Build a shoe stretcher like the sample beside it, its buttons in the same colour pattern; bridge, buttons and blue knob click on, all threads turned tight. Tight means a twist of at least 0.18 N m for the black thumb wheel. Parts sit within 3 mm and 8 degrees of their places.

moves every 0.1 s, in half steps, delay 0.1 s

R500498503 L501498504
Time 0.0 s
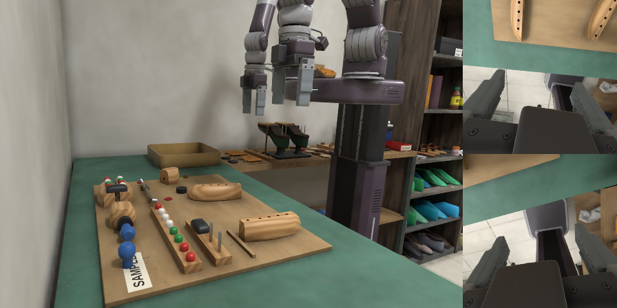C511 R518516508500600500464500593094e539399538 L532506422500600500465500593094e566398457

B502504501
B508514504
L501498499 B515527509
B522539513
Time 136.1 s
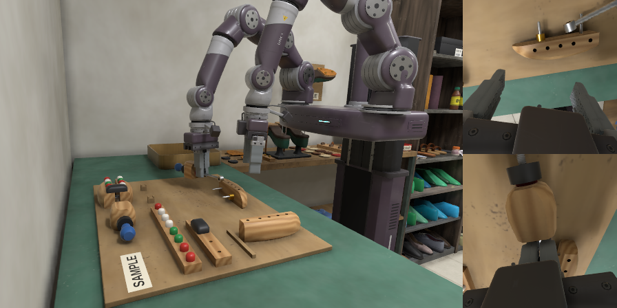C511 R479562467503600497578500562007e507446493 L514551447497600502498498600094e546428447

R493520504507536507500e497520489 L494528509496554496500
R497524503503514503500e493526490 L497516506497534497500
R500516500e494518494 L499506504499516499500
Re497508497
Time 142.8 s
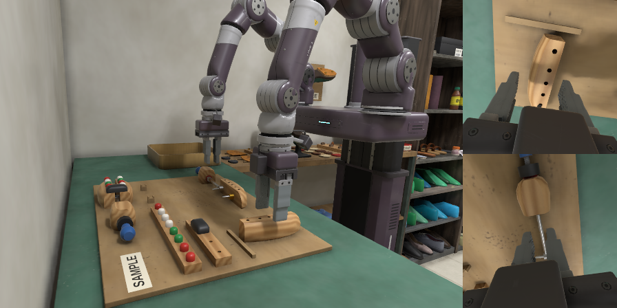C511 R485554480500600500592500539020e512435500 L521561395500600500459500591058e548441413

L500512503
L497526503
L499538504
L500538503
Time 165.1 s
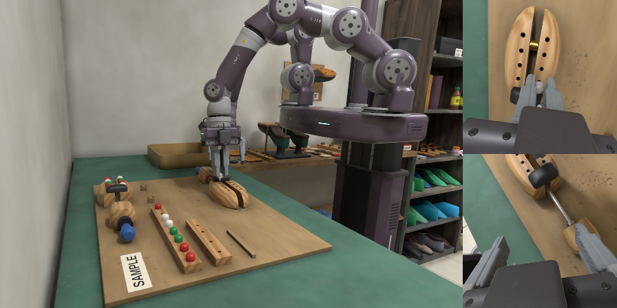C511 R497556490503577436400500495094e521448531 L494558454507598484408500460014e533446458

L503516500
L503516500
L501516499
L501518499
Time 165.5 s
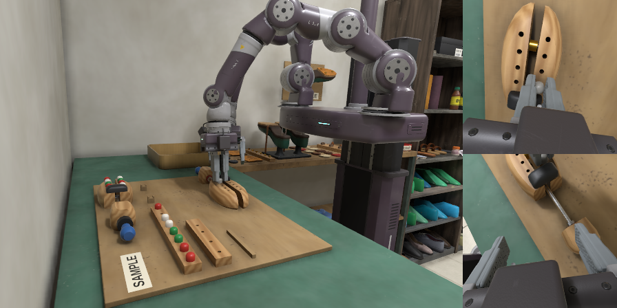C511 R497556490503577436400500495094e521448531 L494562454507599484408500460014e532449458

L504522499
L504526499
L503526500
hold
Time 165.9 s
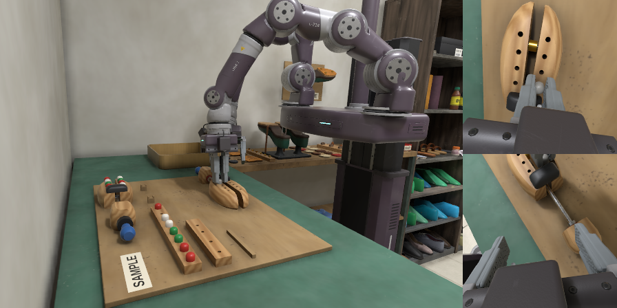C511 R498556490503577436400500495094e521448531 L494563454506599484408500460015e531450458

L503514500
L504504499
L504496499
L504488499
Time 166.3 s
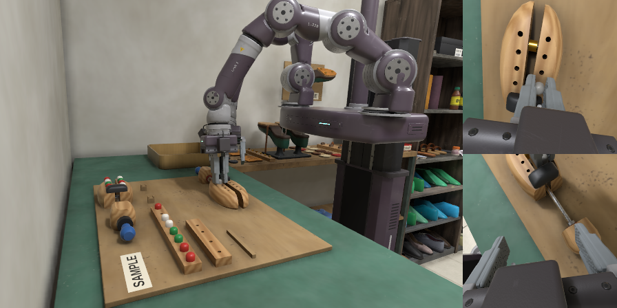C511 R497556490503577436400500495094e521448531 L494563454507599484408500460014e531450458

hold
L503490500
hold
hold
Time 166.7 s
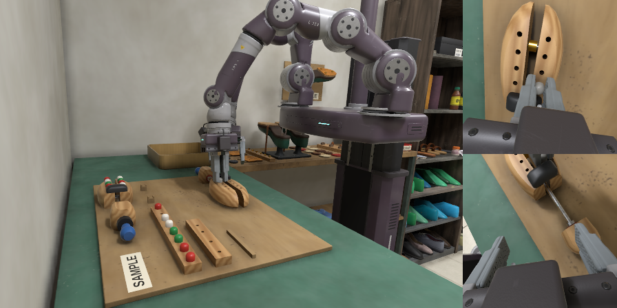C511 R497556491503577436400500495094e521447531 L494562454507599484408500460014e532449458

hold
L501506499
L503512500499500499510
L503508500500500500508
L503502500500500500500
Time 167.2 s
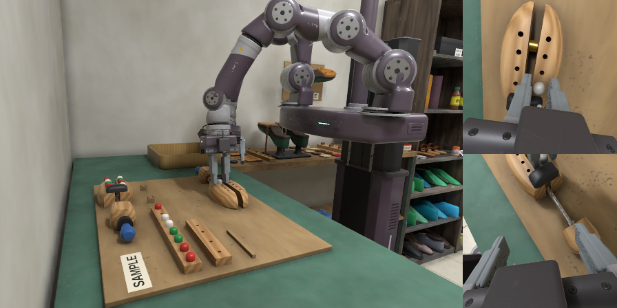C511 R497556490503577436400500495094e521447531 L494563454507598484408500460024e531450458

hold
L504500499
L504496499
L504488499
L503476500
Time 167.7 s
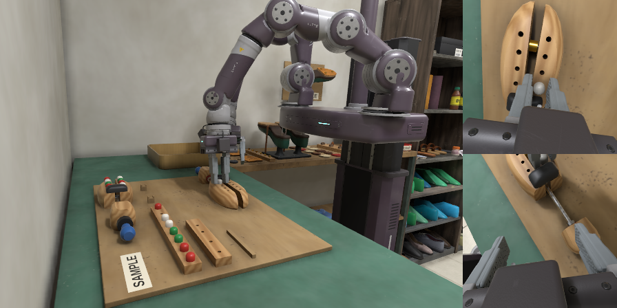C511 R497556490503577436400500495094e521448531 L494563454507598484408500460022e531450458

L500468497500504500500
L482454479503524500500
L457446458506546500508
L439460439504564501500
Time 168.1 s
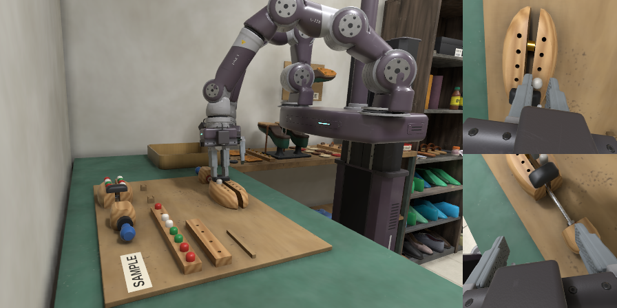C511 R497556491503577436400500495094e521448531 L492557452506599484406501467022e533446457

L429482430503572500500
L425494425501576501500
L423498427500576503500
L426502427499578504500
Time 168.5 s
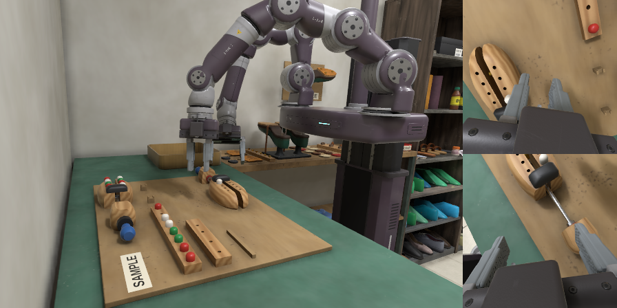C511 R497556490503577436400500495094e521448531 L478551438499599487401501516030e531448448

L426510427497578503500
L435528435496574504500
L445548448496566504500
L466550466496548504500
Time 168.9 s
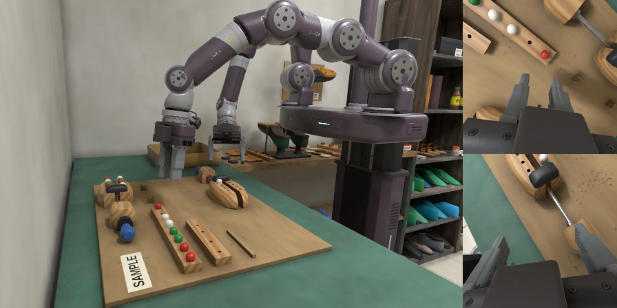C511 R497556490503577436400500495094e522447531 L462554424490599489425500566030e526460439

L486540486496526504500
L496520496
L501506501
hold
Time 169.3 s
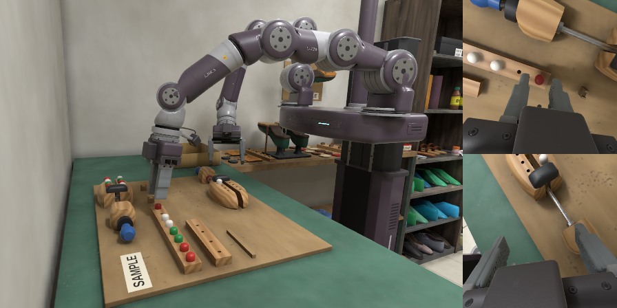C511 R497556490503577436400500495094e522447531 L457562419486599490442500582030e524470436

hold
L501520499
L500538497
L500532497
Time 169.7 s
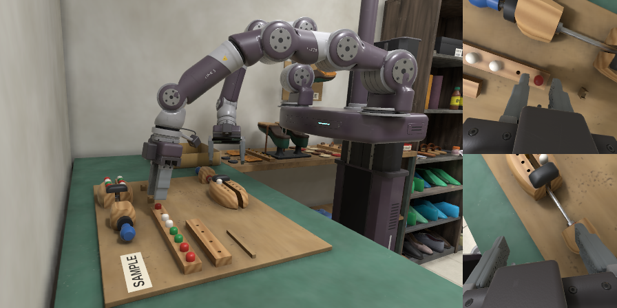C511 R497556490503577436400500495094e522447531 L457563419486598489442500581030e524471436

L500514500500500500470
hold
hold
hold
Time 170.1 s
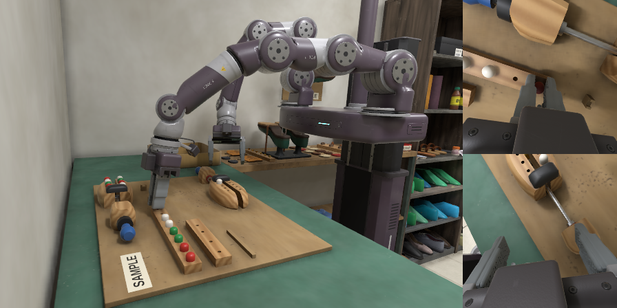C511 R497556490503577436400500495094e522447531 L457569419486599490442501581015e523476436

L503496500
L503486500
L508474503501496501500
L533462524503476500500
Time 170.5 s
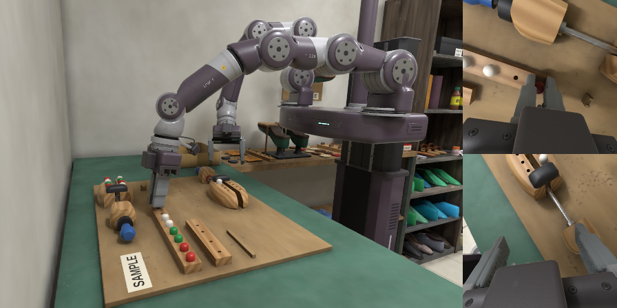C511 R497556490503577436400500495094e522447531 L457567419486598490442500581015e524475436

L560456548504454496500
L577460565504436496500
L585474570504428496500
L588480573504424496500
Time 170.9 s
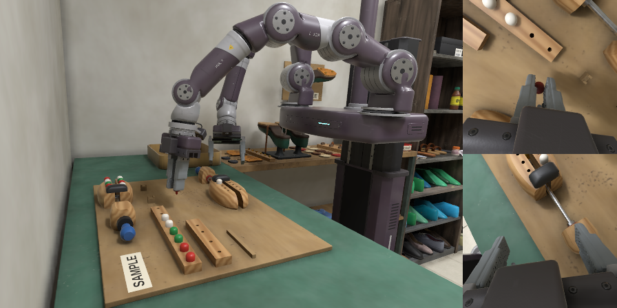C511 R497556490503577436400500495094e522447531 L469559429491599488417499556015e527459441

L588482570503424497500
L588482570500422497500
L586482572499424496500
L585484570497426497500
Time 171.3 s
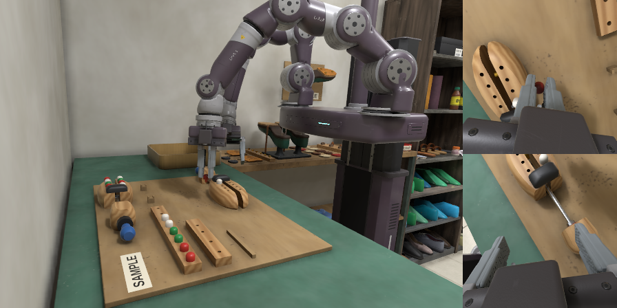C511 R497556490503577436400500495094e521448531 L487556444499599485400500503015e532447451

L578488563496432499500
L560498548497450500500
L537506528499470499500
L518508513
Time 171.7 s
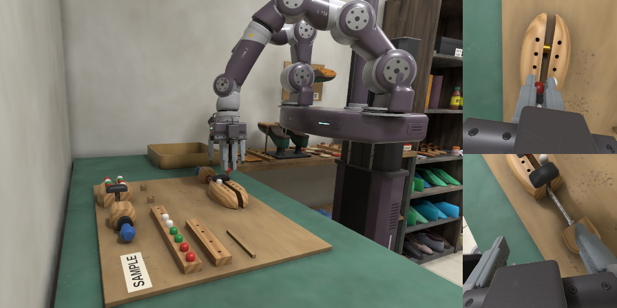C511 R497556491503577436400500495094e521448531 L500554455506599484406500465015e537441459

hold
hold
hold
L501510499
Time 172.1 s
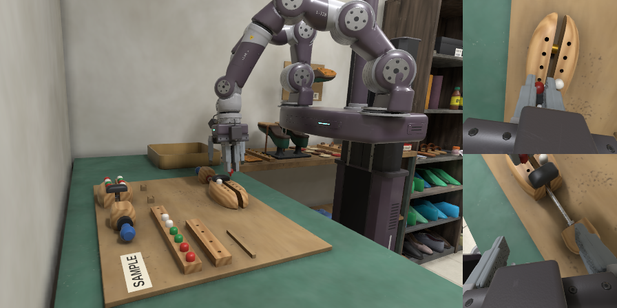C511 R497556490503577436400500495094e521448531 L502555457508598484409500459015e537441460

L499520499
L499522499
L501518499
L503516500
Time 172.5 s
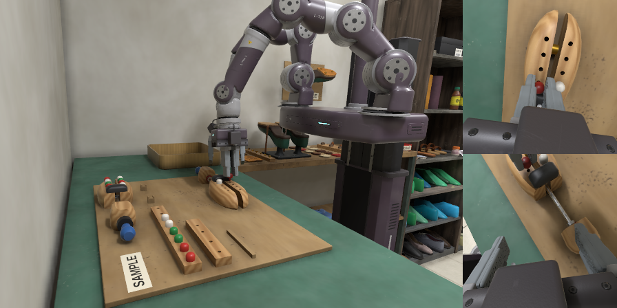C511 R497556490503577436400500495094e521448531 L501559457508598484409501459015e536444460

L503516500
L503516500
L503518500
L503520500
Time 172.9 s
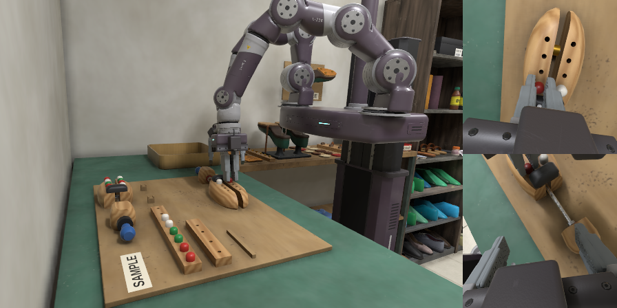C511 R497556490503577436400500495094e521447531 L502562457507598484409500460015e534447461

L503524500
L503524500
hold
L503512500
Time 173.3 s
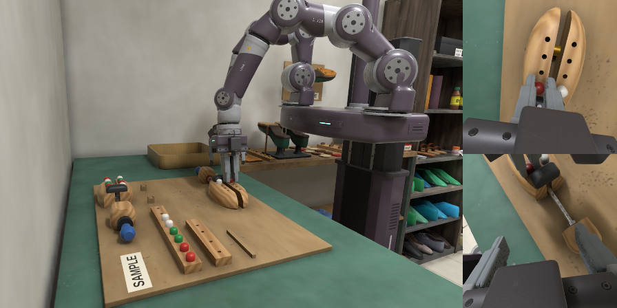C511 R498556490503577436400500495094e521448531 L502563457507598484409500459015e534447461

L503504500
L503498500
L503492500
hold
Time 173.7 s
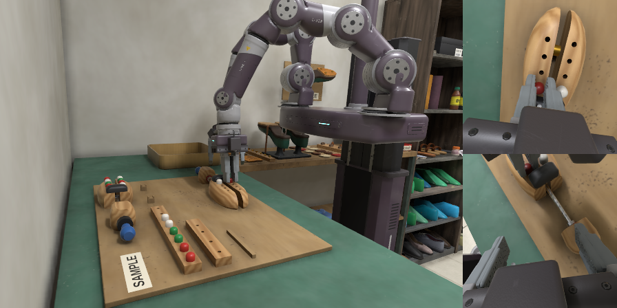C511 R497556490503577436400500495094e521448531 L502563457507598484409500460015e534447461

L503492500
hold
hold
L501502499
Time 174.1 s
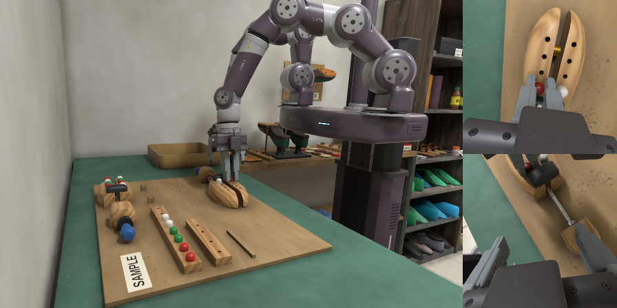C511 R497556490503577436400500495094e521447531 L502562457507598484409500460015e535446461

L501506499500498500510
L503504500500498500507
hold
hold
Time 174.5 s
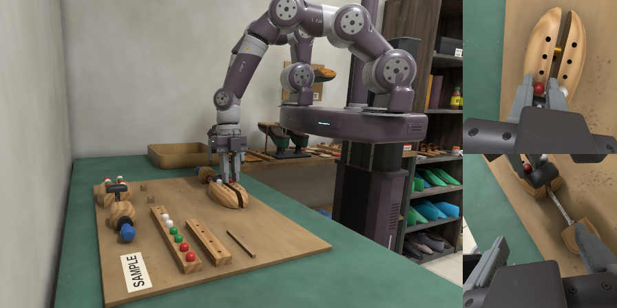C511 R497556490503577436400500495094e521447531 L502563457508598484409501459022e534447461

hold
L501494499
L501486499
L503476500
L501468493500504500500
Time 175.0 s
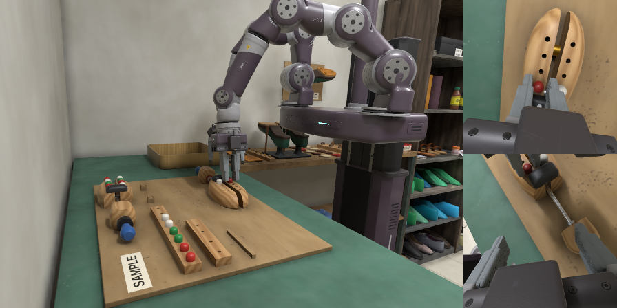C511 R497556490503577436400500495094e521448531 L501561457508598484409501459022e535446460

L494456460501520501500
L484448425504538501504
L477462395506552500500
L473482383504558499500
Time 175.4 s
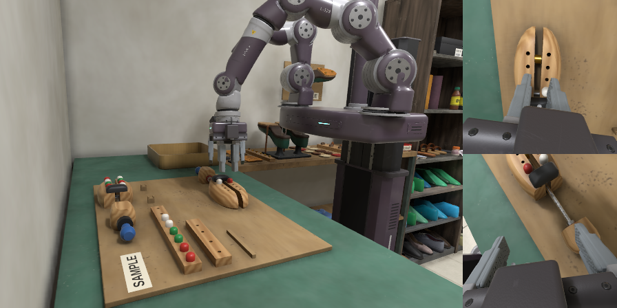C511 R497556491503577436400500495094e521448531 L499552447504599485403501477026e538440455

L471494378503562500500
L471498378501562501500
L473498380500560503500
L473498377500562503500
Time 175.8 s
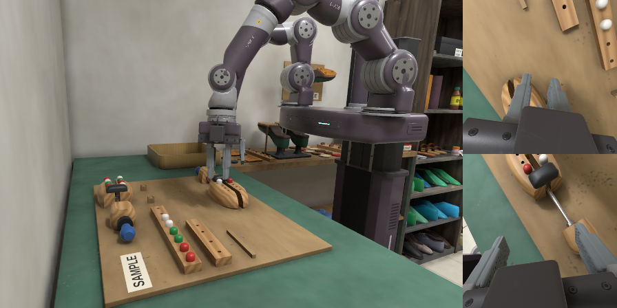C511 R497556490503577436400500495094e521448531 L493551424499599488401501515026e538440439

L471498376497562503500
L471500378497562503500
L471504378497562503500
L473510380496562504500
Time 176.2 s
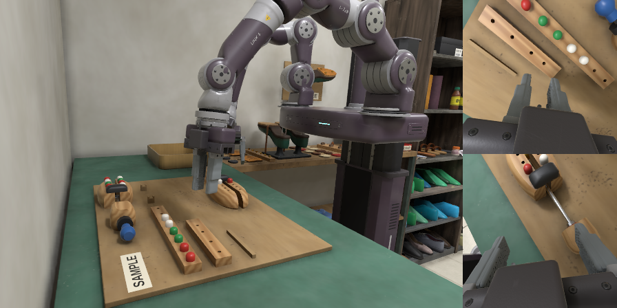C511 R497556490503577436400500495094e521447531 L486551396492599491421499562026e538446424

L474528390493560504500
L477544407493554504500
L484548439496538504500
L491540472497520503500
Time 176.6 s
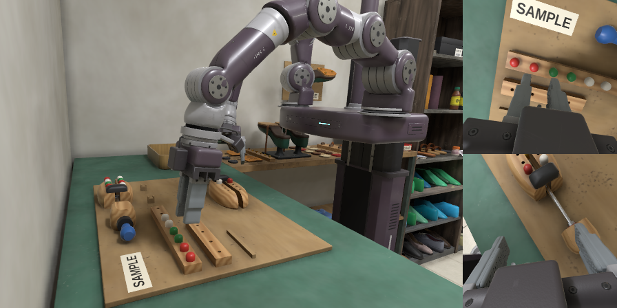C511 R497556490503577436400500495094e522447531 L481558374486599493452499588026e538460410

L497522492
hold
L501500501
L501500501499500501500
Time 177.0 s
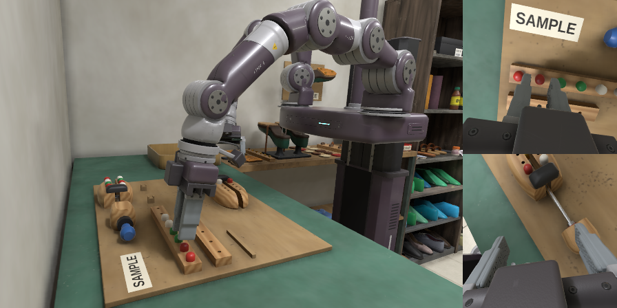C511 R497556490503577436400500495094e522447531 L480562372485599493457500590026e537466408

hold
hold
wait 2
L500496503
hold
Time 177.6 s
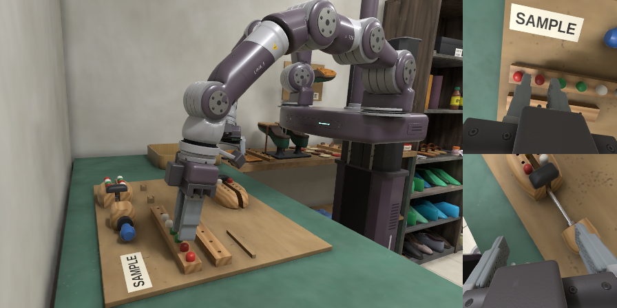C511 R497556490503577436400500495094e522447531 L480563372484598492457500590026e537466408

hold
hold
L499520501
L497538500
L499534501
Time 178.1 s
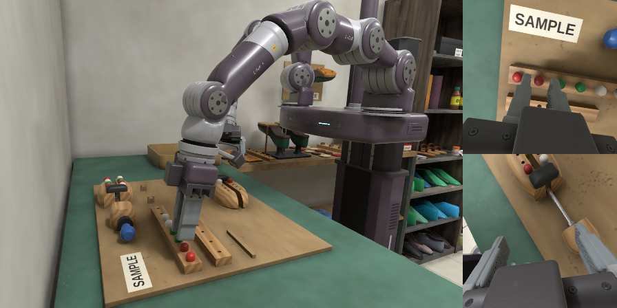C511 R497556490503577436400500495094e522447531 L480564372484598492457500590026e537468408

L500514500500500500474
hold
hold
hold
